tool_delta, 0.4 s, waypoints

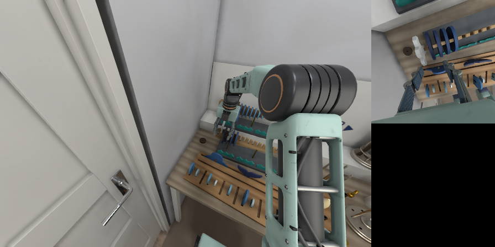R 205 513 519, 0 100 0, 87 0 -49, 63. Base. Camera 699, 0 64 77, 100 0 0

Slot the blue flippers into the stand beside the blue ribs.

R442512556500499504527 B500500500
